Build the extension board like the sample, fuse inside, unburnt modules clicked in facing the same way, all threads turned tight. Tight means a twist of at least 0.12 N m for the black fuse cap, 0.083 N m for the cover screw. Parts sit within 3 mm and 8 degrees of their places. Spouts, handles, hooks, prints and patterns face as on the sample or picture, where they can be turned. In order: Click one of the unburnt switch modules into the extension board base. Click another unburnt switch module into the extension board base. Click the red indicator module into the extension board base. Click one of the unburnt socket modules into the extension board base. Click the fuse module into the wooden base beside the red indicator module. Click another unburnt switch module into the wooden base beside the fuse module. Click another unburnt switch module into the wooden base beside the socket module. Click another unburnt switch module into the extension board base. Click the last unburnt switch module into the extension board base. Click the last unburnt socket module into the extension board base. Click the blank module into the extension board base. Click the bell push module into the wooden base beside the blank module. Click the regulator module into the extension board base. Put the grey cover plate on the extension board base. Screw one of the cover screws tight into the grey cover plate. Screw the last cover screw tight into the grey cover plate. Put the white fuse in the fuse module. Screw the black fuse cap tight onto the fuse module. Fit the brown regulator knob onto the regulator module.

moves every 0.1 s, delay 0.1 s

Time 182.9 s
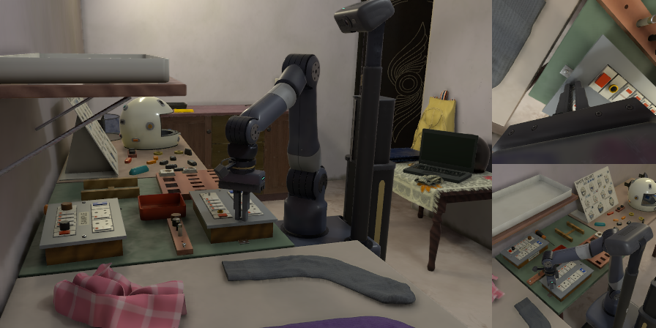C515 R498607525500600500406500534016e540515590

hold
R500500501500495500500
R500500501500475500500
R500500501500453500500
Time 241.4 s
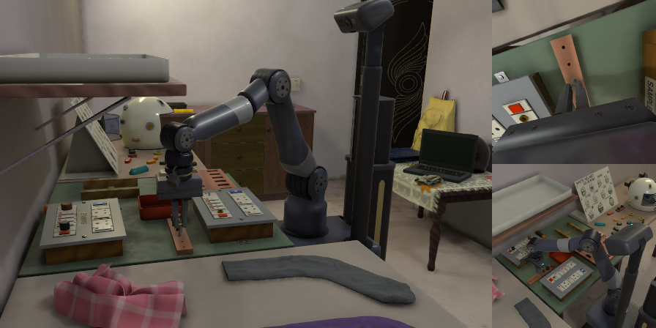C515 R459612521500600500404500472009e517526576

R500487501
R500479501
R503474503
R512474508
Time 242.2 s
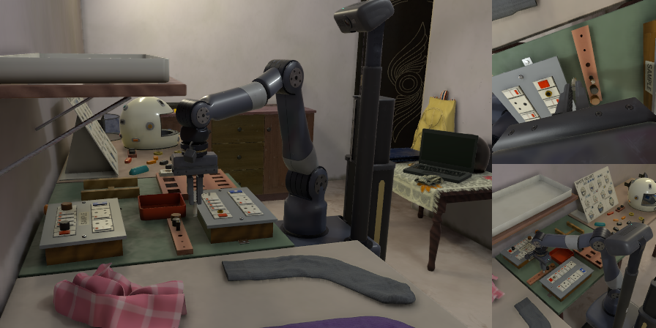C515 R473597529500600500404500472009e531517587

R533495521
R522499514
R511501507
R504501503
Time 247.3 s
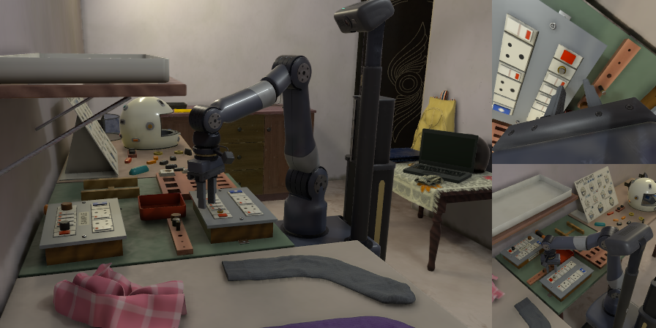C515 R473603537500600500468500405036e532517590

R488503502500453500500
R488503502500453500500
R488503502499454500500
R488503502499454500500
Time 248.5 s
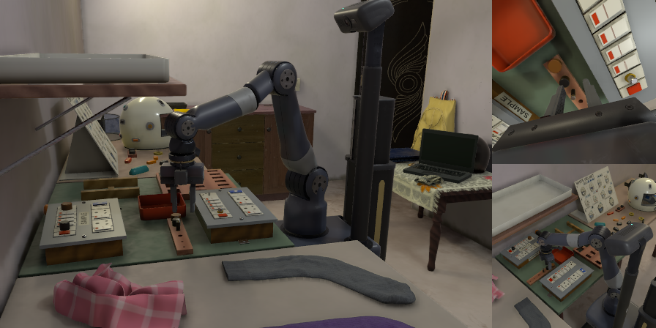C515 R457608538501600500599499514036e521521585

R490509502499484500500
R495507501
R498503501500500501500
hold
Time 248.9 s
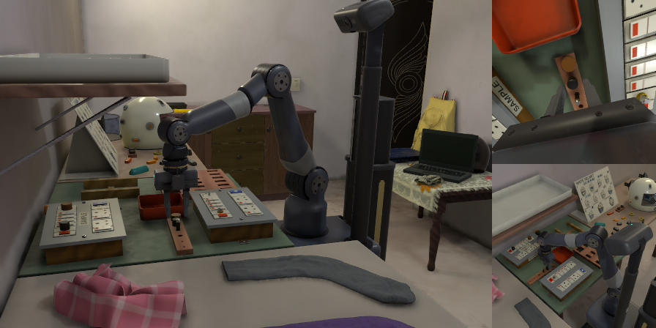C515 R454611539501600500596500528036e518522584

hold
hold
hold
R499505501
R499510501
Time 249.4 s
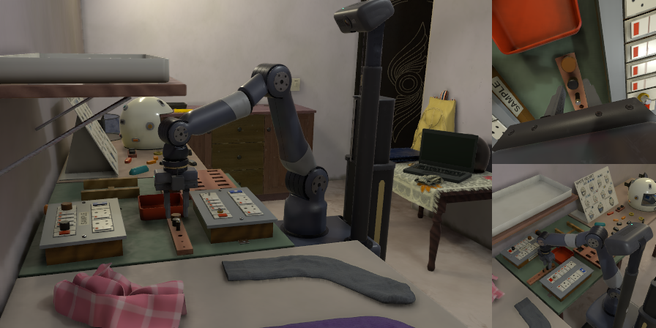C515 R453612539500600500596500528036e518522584

R499510501
R500507500
hold
hold
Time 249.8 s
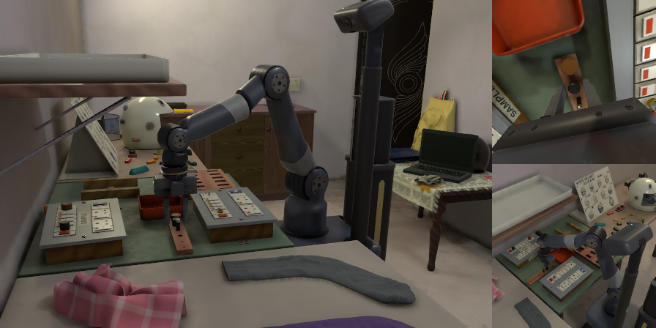C515 R453616539500600500596500528036e517523583

R500499501500500500476
hold
hold
hold
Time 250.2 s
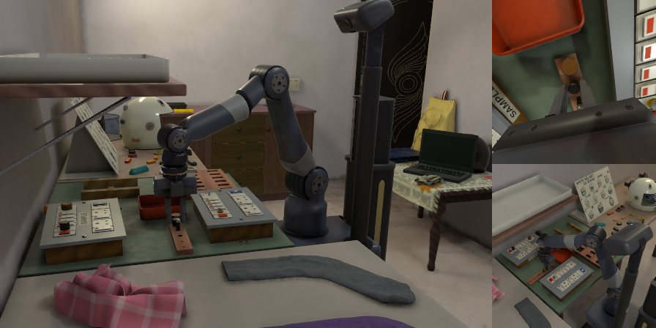C515 R453616539500600500596500528022e516523583

hold
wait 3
R501494501
R501489501
R504482501500498500500
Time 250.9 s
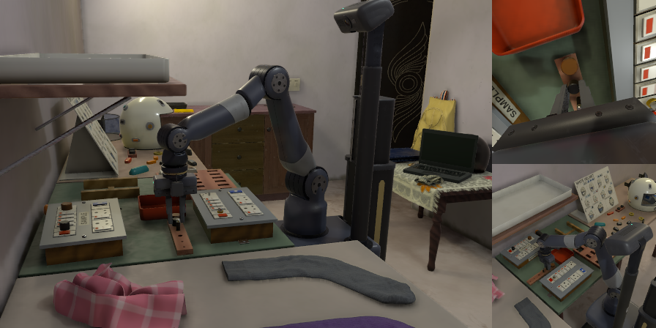C515 R453614539500600500596500528021e517523583

R508479500500494500500
R514481499500481500500
R518487499500466500500
R520490499500459500500
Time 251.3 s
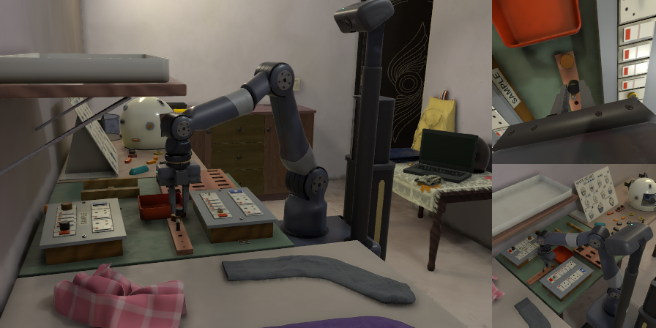C515 R457606538500600500588500547021e523520586

R521492499499458500500
R521493499499456499500
R521493499500457499500
R521494499500456500500
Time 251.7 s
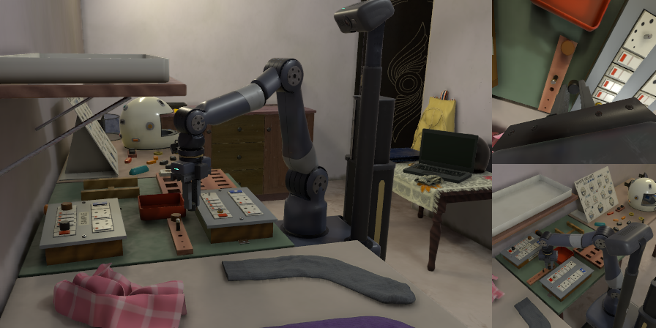C515 R466603537501600500542500591021e529518589

R521493499500457500500
R521494499500456500500
R521494499499457500500
R522495499499463500500
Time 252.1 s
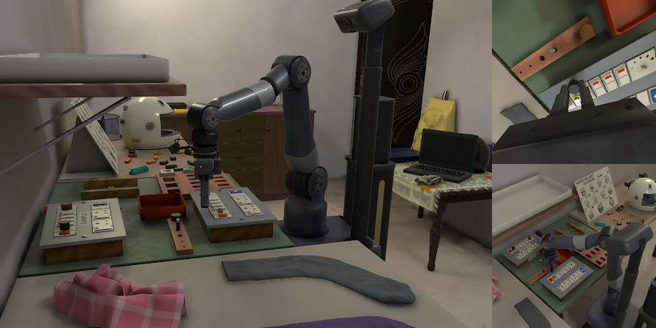C515 R477600537500600499471500596021e535516592

R521496499500472499500
R515499499500485499500
R509502500500495500500
R504502500
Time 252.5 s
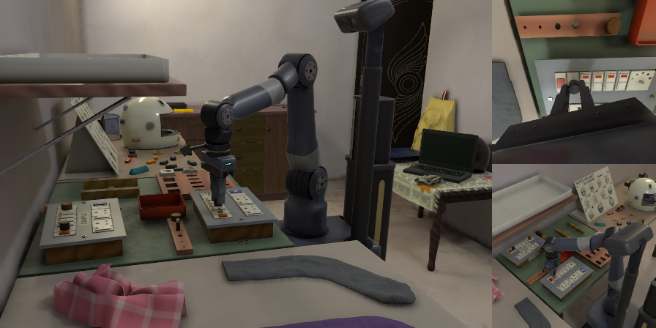C515 R483600536501600499447501585021e539515594

hold
hold
hold
hold
R499502501
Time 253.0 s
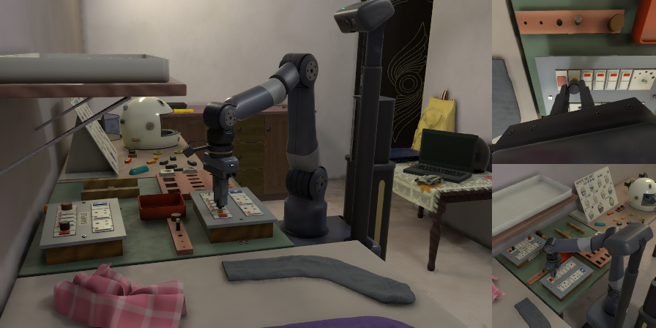C515 R484600536500600500447500585021e539515594

R499504501
R499506501
R500505501
R501503501
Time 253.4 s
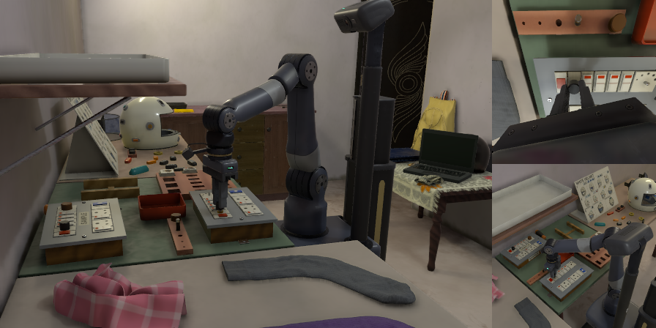C515 R483603536500600500447500585021e538515593

hold
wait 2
R500501501
R500503501
R500504501
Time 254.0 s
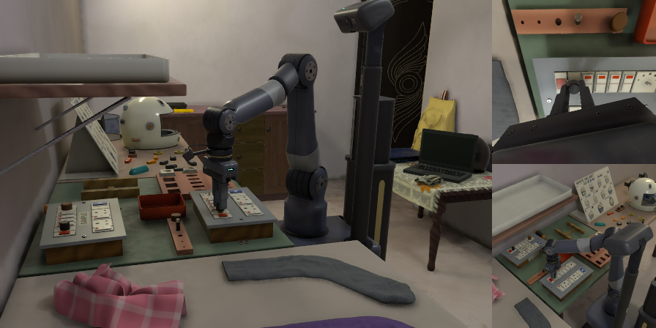C515 R483603536500600500447500585021e538515593

R500504500500504500500
R499502500500525500500
R499502500500547500500
R499503500500557500500
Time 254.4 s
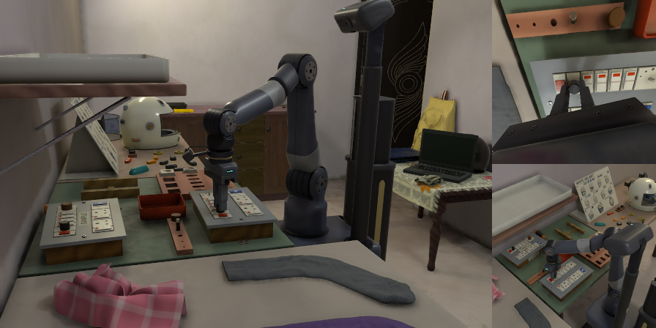C515 R484604536500600500469500595021e538515593

R499503500500560500500
R499503500500560500500
R499503500500561500500
R499502500499561500500
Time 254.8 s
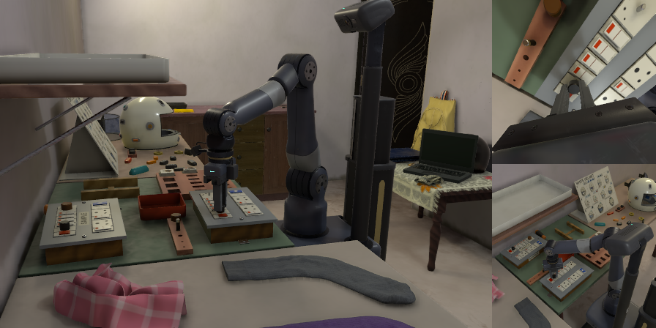C515 R484604536500600500553500585021e538515593

R499502500500560500500
R499502500500560500500
R499502500500560500500
R499502500500561500500
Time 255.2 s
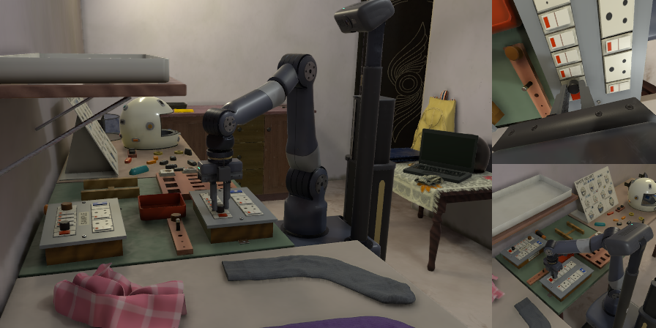C515 R484604536501600500599499511021e537515593

R499502500500560501500
R499502500500560501500
R499502500500560500500
R499502500500560500500
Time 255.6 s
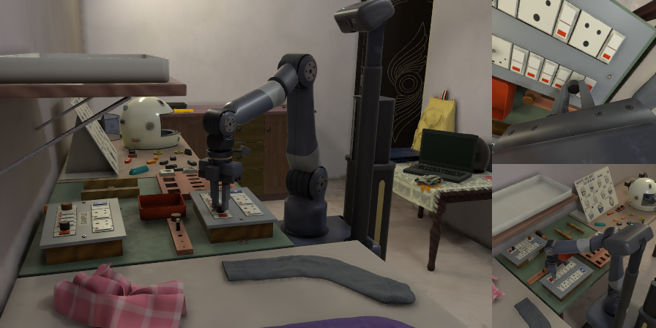C515 R483604536501600500571499430021e537515593

R499502500500560501500
R499502500500560501500
R499502500500561500500
R500502500500560500500
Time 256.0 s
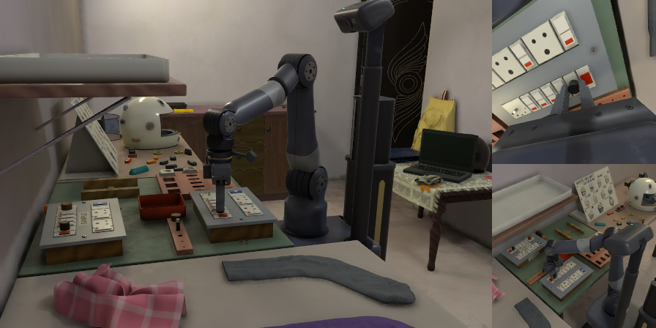C515 R483604536500600499490500401021e538515593

R500502500500560500500
R500502500500560500500
R499502500500560500500
R499502500500560500500
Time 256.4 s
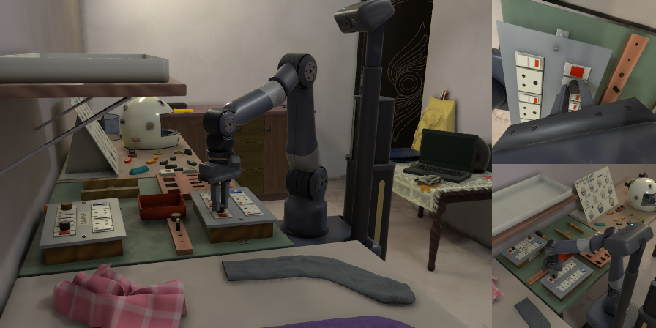C515 R483604536500600499417500445021e538515593

R499502500500561500500
R500502500500560500500
R500502500500556500500
R499502500500536500500
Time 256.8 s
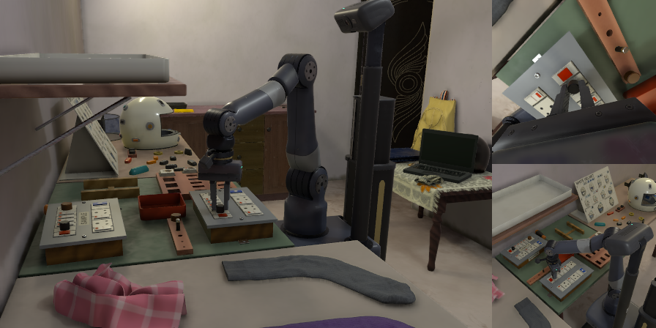C515 R484604536500600499405500530021e538515593

hold
hold
hold
R499502500500501500510
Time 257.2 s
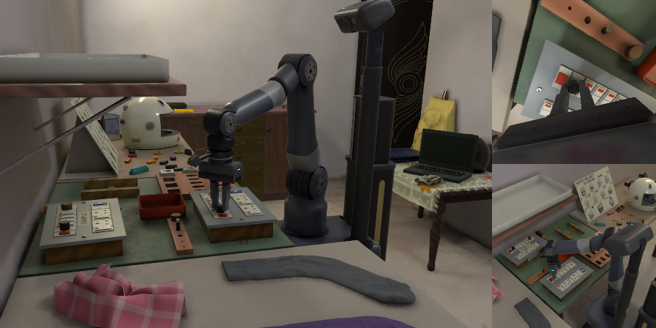C515 R484604536500600500413500549021e538515593

R499502500500501500507
hold
hold
R501499501500486500500
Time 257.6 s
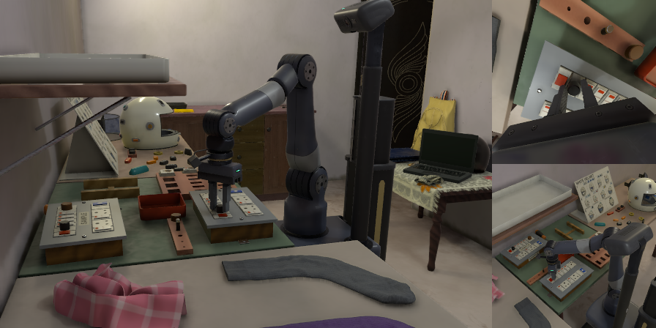C515 R483605536500600500413500550028e537515593

R501499501500463500500
R500498501500446500500
R500498501500441499500
R500498501500441499500
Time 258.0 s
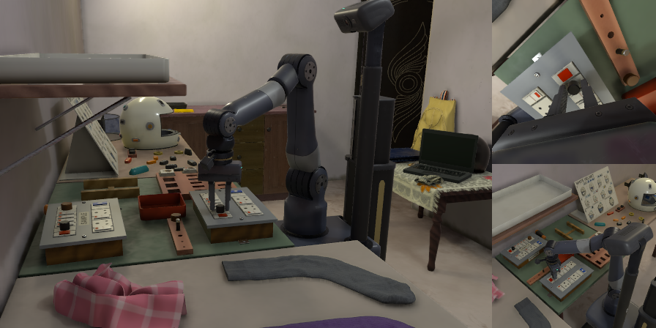C515 R483605536500600500401500483028e537515593

R500499501499441500500
R500500501499441500500
R500500501500440500500
R500500500500441500500
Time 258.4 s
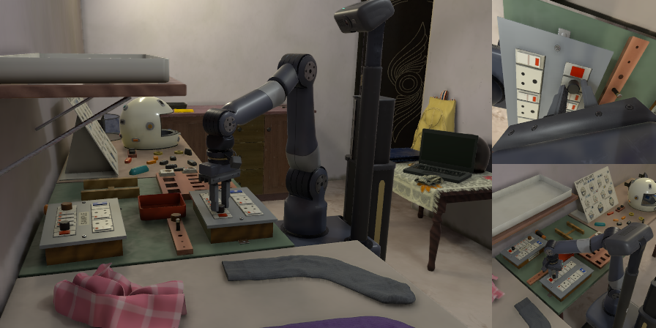C515 R483605536500600500451500413028e538515593

R500499500500440500500
R500499501500440500500
R500500501500440500500
R500500501500440500500
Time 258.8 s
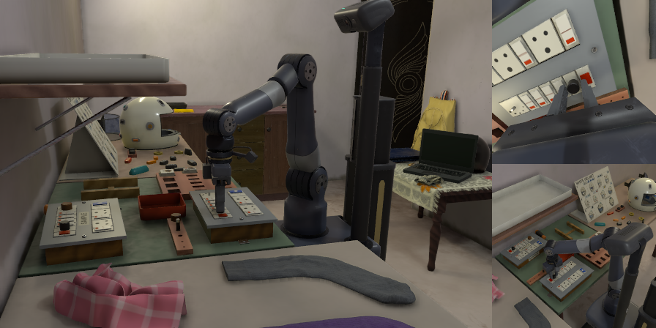C515 R483604536500600500537500407028e538515593

R500500501500440500500
R501499501500441500500
R501499501500441500500
R500500501500441500500
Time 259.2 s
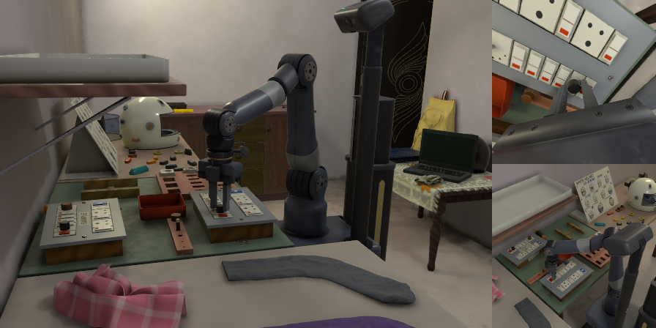C515 R483604536500600500596500471028e538515593

R500500501500441500500
R500500501500441500500
R500499501500440500500
R500499501500441500500
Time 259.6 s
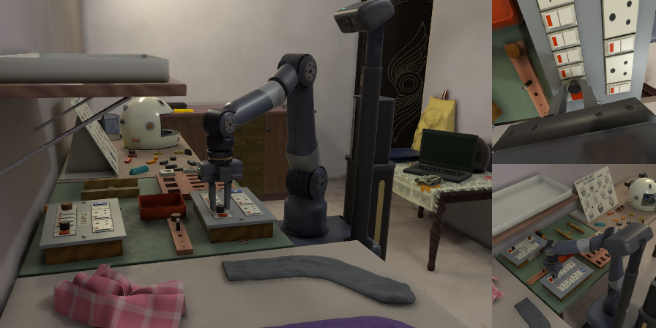C515 R483605536500600500583500555028e538515593

R500499501500440500500
R500500500500440500500
R500500500500440500500
R500500501500441500500
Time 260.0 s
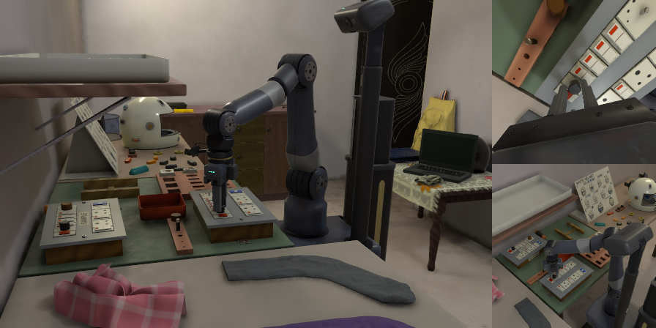C515 R483605536500600500509500600028e537515593

R500499501500440500500
R500499501500454500500
R500500501499478500500
hold
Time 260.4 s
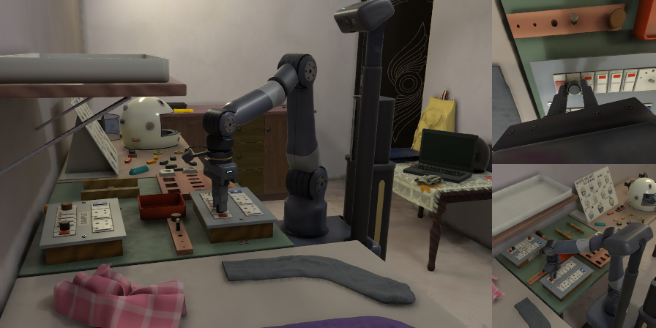C515 R483605536500600499447500585028e538515593

R500499501500500500500
hold
hold
R501500501500500500482
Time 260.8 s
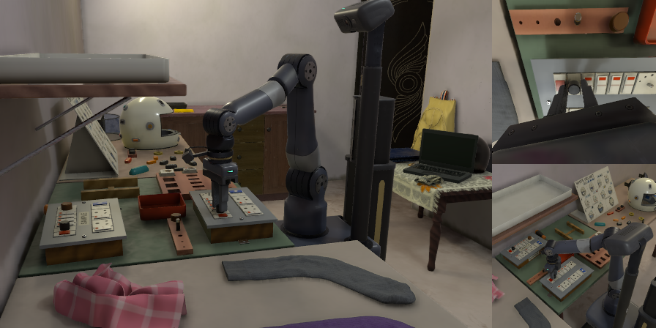C515 R483604536500600500447500585028e538515593

hold
hold
hold
R500500501500514500500
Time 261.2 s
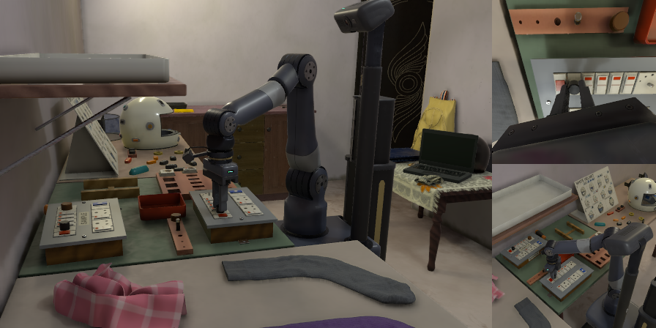C515 R483604536500600500447500585021e538515593

R500500501500537500500
R500500501500553500500
R500500500500558500500
R500500500500560500500
